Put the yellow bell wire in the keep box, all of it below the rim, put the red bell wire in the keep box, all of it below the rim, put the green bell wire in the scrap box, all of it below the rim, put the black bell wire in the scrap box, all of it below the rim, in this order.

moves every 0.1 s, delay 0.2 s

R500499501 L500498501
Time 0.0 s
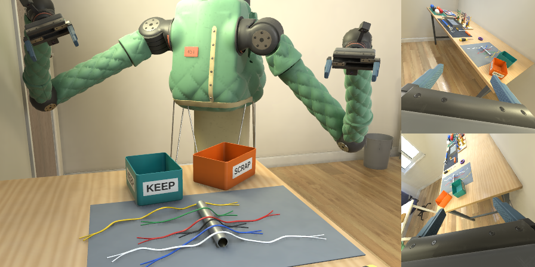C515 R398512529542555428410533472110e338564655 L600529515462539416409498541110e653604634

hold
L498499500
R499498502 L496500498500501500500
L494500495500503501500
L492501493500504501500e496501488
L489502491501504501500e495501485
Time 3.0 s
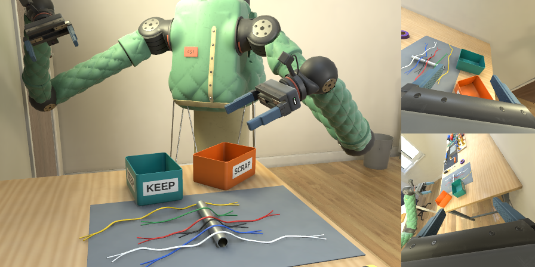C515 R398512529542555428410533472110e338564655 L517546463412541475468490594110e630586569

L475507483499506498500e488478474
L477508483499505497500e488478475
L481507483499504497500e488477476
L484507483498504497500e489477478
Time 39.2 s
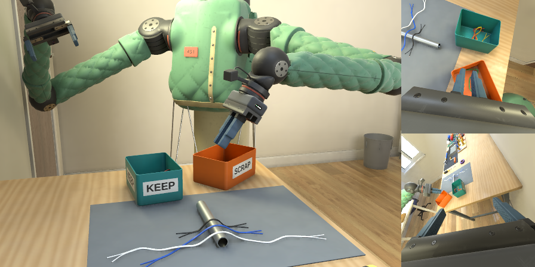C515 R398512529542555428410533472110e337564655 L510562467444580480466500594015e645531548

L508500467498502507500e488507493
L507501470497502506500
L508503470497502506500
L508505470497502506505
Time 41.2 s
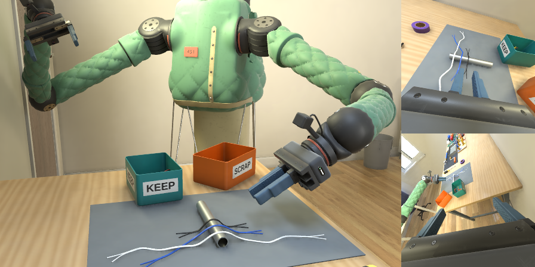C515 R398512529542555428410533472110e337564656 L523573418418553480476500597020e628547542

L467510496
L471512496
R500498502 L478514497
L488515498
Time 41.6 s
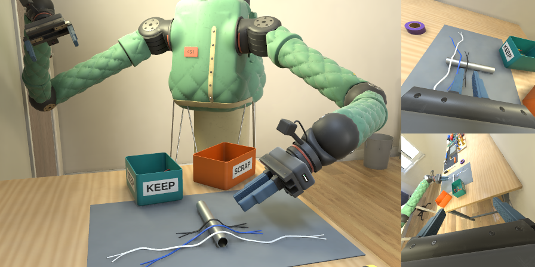C515 R398512528542555428410533472110e337564655 L515577417418553480477500597020e621549539

L493514500
L496512500
L498507501
hold
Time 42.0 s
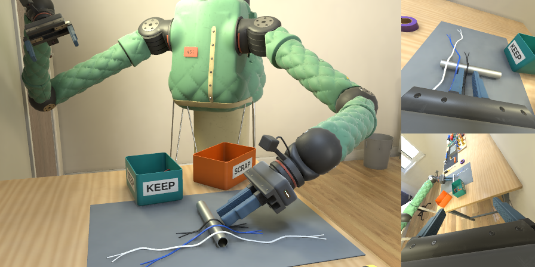C515 R398512529542555428410533472110e337564655 L508583415418553480477500597020e615552538

hold
L498501501500500499480
hold
hold
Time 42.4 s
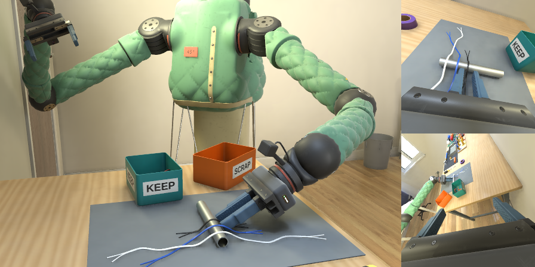C515 R398512529542555428410533472110e337564656 L508585415418553480476500597020e614553538

L499500500500500500500
hold
hold
hold
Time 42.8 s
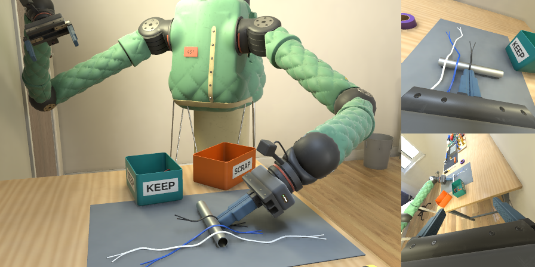C515 R398512529542555428410533472110e337564655 L508585416418553480477500597000e614553538

hold
L499488501
L499473501
L500457504500500499500
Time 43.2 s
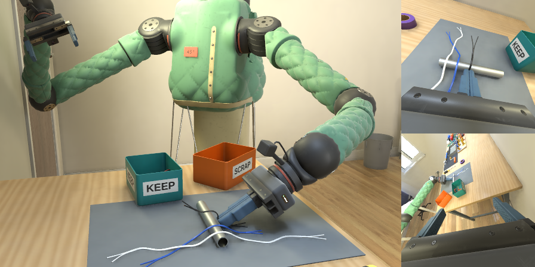C515 R398512529542555428410533472110e337564655 L507585415418553480477500597000e614553538

L502451510500500498500
L503451518501500496500
L503459524501500495500
L504470531501500495500
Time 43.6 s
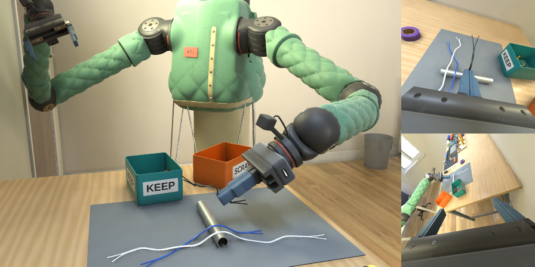C515 R398512528542555428410533472110e337564655 L507571417419555480477500597000e618546537

L505482537502500495500
L505491541502501495500
L505494543501501496500
L506495545501501496500e523491512
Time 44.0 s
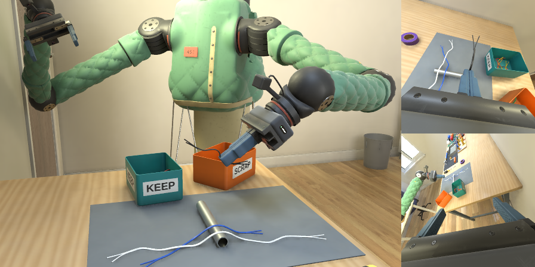C515 R398512529542555428410533472110e337564656 L509558429423561481476500597000e629539540

L506496546501500495500
L506496547502500495500
L506496549502501495500
R499499501 L506496551502501495500
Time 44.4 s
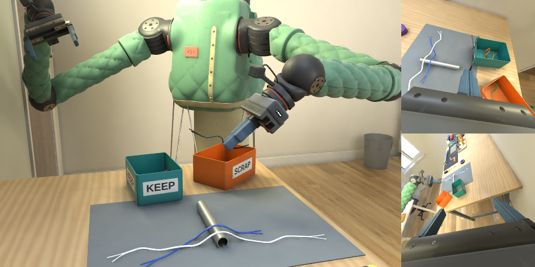C515 R398512529542555428410533472110e337564655 L512557447427566482476501597000e641534546

L506496551501500495500
L506496547501500496500
L505496541502501496500
L503497530502501497500
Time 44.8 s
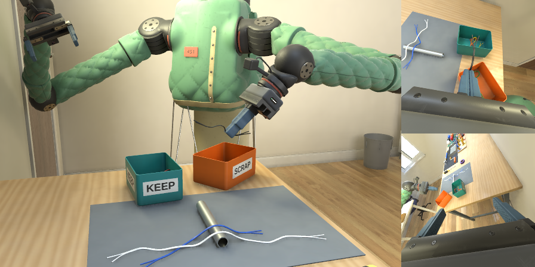C515 R398512529542555428410533472110e337564655 L515556468432572483476501597000e652529554

L502498521501501498500
L501498512
hold
hold
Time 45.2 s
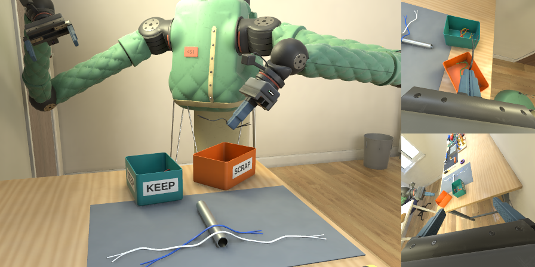C515 R398512529542555428410533472110e337564655 L517555481435575484477500597000e658527558

hold
L501506502502498493500
L504513502504495486500
L504515502505494484500
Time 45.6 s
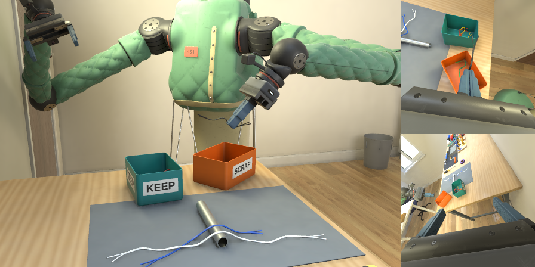C515 R398512528542555428410533472110e337564655 L517555482436576485477500597000e657526558

L505514502505494484500e481497482
L505516502505494483500
L505517502505494483500
L502522502505496485500
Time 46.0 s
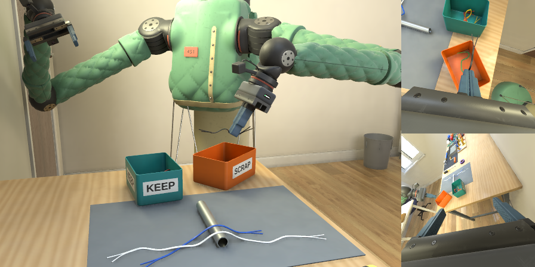C515 R398512528542555428410533472110e337564655 L519561482453587486470499595000e653525553

L499527501504497488500
L494529500
L491527499500500497500
L493524500
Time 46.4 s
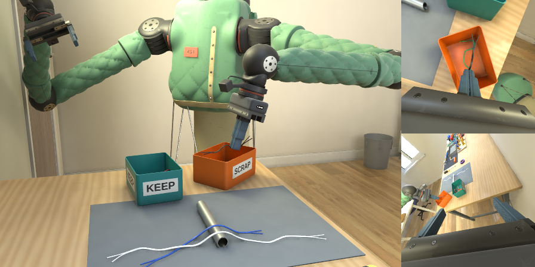C515 R398512529542555428410533472110e337564655 L520571483474596490463500593000e646526547

L496521500
L499512500
hold
hold
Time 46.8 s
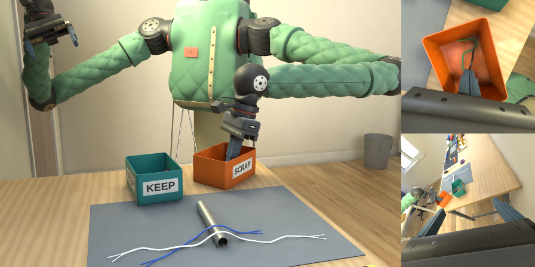C515 R398512529542555428410533472110e337564655 L517582482476597490463500593000e642531546

hold
L500498501500500500520
hold
hold
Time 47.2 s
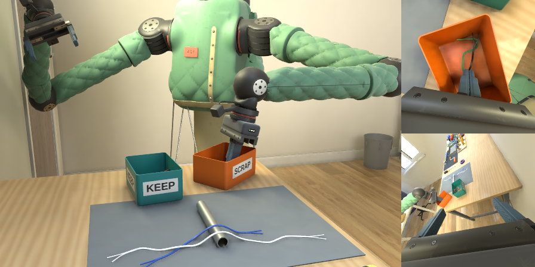C515 R398512529542555428410533472110e337564655 L517584482476597490463500593000e642531546

hold
hold
L499487501500500501500
L497470500499499503500
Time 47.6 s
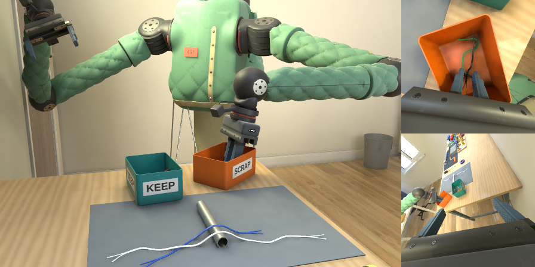C515 R398512529542555428410533472110e337564655 L517584482476597490463500593020e642531546

L498455499498499505500
L500445500497500508540e505486501
L504450503496500511540e514486508
L510460506494500514540
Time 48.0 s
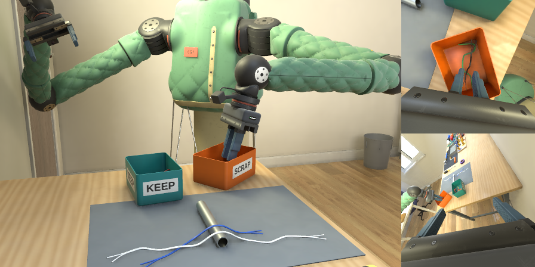C515 R398512528542555428410533472110e337564655 L516573481473596489463500593020e643528546

L515470507494500515540
L516476507494500515530
R500499501 L515478507494500514500
L514478507494500514500
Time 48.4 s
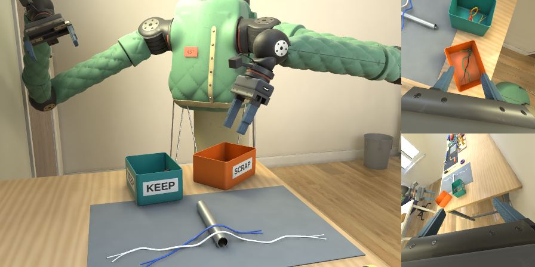C515 R398512529542555428410533472110e337564656 L520556483456588482463500593072e654523554

L514478507495500514500
L514477507495500514500
L513479507495500513500
R499499501 L513479507495500512500
